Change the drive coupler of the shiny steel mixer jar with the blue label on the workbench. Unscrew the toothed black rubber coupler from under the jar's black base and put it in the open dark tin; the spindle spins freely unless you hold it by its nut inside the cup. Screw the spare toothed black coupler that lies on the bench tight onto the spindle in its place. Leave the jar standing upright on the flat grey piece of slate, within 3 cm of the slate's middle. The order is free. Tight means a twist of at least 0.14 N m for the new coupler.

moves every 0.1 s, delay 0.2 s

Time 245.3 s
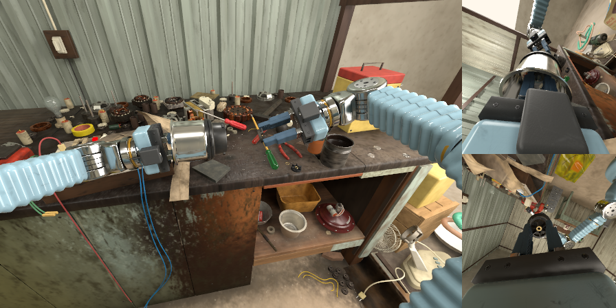C534 R514554353408538498524552418029e569536275 L481551345598491520513598483020e411537257

R519502508490511488500
R519503508490512488500
R520502508491513488500
R520502508492514489500
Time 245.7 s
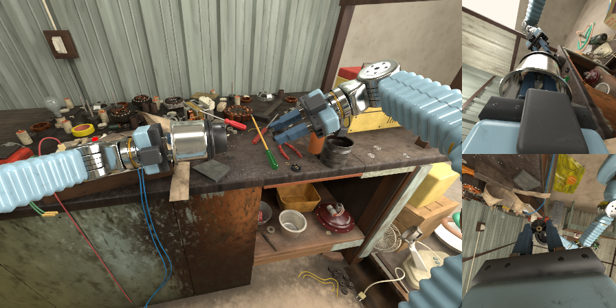C534 R524556358417556505516532407029e569536276 L481551345598491520513598483020e411537257

R519502508492514489500
R520503509492515489500
R520502509493515489500
R520502509493515489500
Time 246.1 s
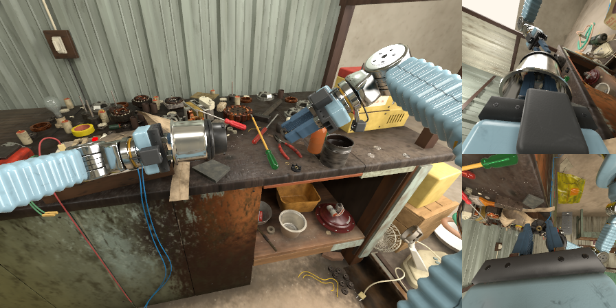C534 R531557361428568512503520402029e569536276 L481551345598491520513598483020e411537257

R520502508493515490500 L500498499
R520502508493515490500
R521502508495516491500
R521502509496517491500
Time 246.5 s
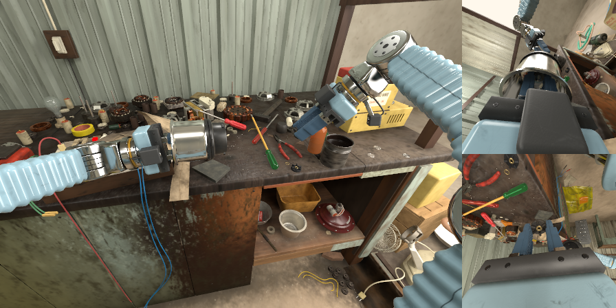C534 R540559365442579518483510402029e569537278 L481551345598491520513598483020e411537257

R521501509497517491500
R520501509497517490500
R521501508497518490500
R521501508497518491500
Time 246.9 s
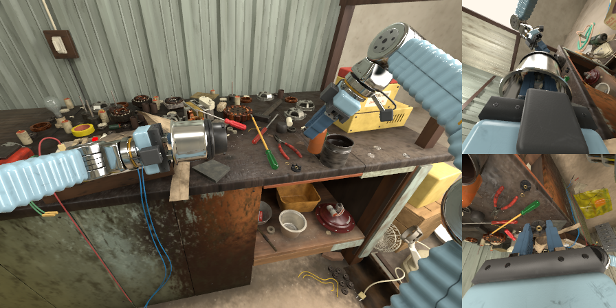C534 R549560369460588525459508409029e568537280 L481551345598491520513598483020e411537257

R521500507498517492500
R521501508498517491500
R521501508499518491500
R521500508501519492500
